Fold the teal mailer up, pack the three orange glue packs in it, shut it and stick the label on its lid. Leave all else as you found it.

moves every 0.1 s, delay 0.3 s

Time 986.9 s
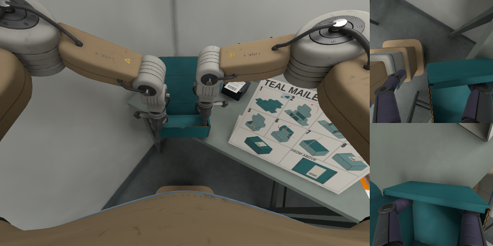C555 R520621336507597523501523403054t500463646i500534646e559528303 L471624317491600500501500600113t500566646i500436647e435522301 E500555

R503489499512505500500t500496500e493489497 L499494495t500499501
R506495499506513500500t500501500e486489496 L498496497
R506503499501513500500e487498498 L497498498t500499500
R504510499t500502500
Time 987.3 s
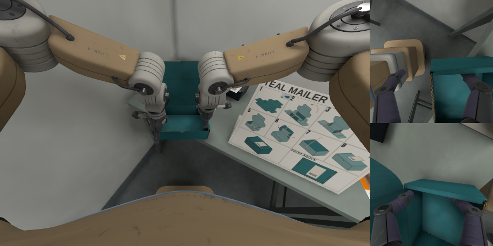C555 R521615337507590543498543410072t500454646i500542647e560524302 L471621315491600500502500600113t500566646i500436647e434520301 E500555

R503513499500502499500 L498499499
R503513498
R505513499t500503501 L496499500
R508512500t500506501 L494500501
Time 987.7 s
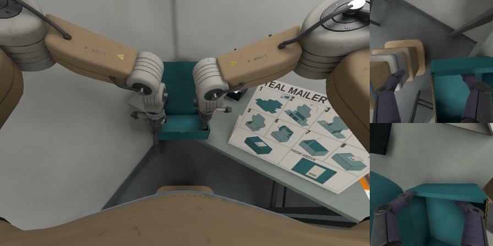C555 R522617337512589544487545412072t500454645i500542646e556525302 L470621315491600500502500600112t500565646i500436647e434520301 E500555

R506504500t500506501i500496500 L496500501
R502494500t500510501i500490500 L501500501t500498501
R498489500496495499500t500514500i500484498 L504499500
R494490499497487500500t500513500i500482498 L505499498
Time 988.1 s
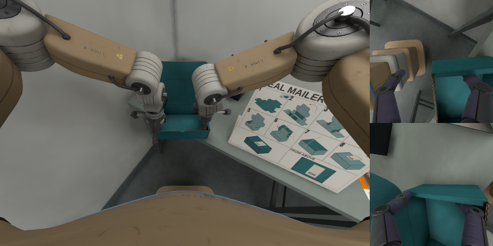C555 R522618338512588546487547413074t500452645i500542646e556525303 L470621315492600500504500600113t500566646i500436647e433520302 E500555

R494497497494486500500t500519497i500477495 L503506503
R497506497489493500500t500510499i500491499 L501517513
R500512497485499500500t500504500i500498500 L499519515t500501500
R500513498484501500500i500505502 L498510509
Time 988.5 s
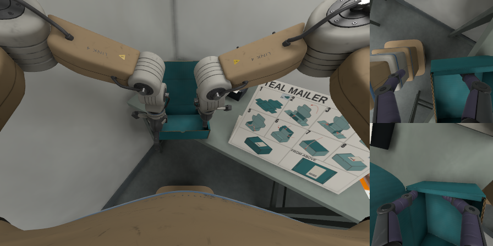C555 R520615337507590543499543410040t500468645i500525644e559523302 L471622315491600500502500600111t500564646i500436647e435521301 E500555

R501513497484501499500t500493502i500512503
R501513496484501499500t500496501i500508502
R501513497484501499500t500496501i500507501 L500499498
R502513497484501500500
